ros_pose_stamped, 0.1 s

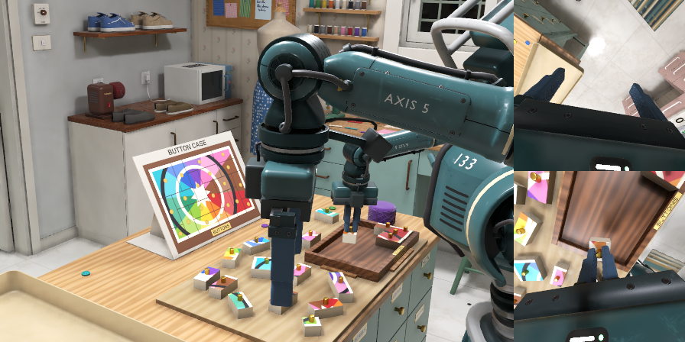R 281 -432 980, 2 -8 -100, -98 -20 0, 10. L 372 451 1290, 0 0 -100, 0 100 0, 110. Base. Camera 328 1016 1569, 13 -95 -30, -99 -15 2
right_pose: {position: {x: 0.2806, y: -0.4322, z: 0.9800}, orientation: {x: 0.774, y: -0.631, z: 0.034, w: 0.026}}
right_gripper: {position: 0.0103}
left_pose: {position: {x: 0.3721, y: 0.4513, z: 1.2902}, orientation: {x: -0.001, y: 1.000, z: 0.000, w: 0.000}}
left_gripper: {position: 0.1100}
base: {forward: 0.0000, left: 0.0000, turn_left: 0.000}

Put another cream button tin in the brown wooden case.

right_pose: {position: {x: 0.2263, y: -0.4698, z: 0.9785}, orientation: {x: 0.707, y: -0.706, z: 0.028, w: 0.032}}
right_gripper: {position: 0.0000}
left_pose: {position: {x: 0.3720, y: 0.4514, z: 1.2902}, orientation: {x: -0.001, y: 1.000, z: 0.000, w: 0.000}}
base: {forward: -0.0001, left: 0.0000, turn_left: 0.000}
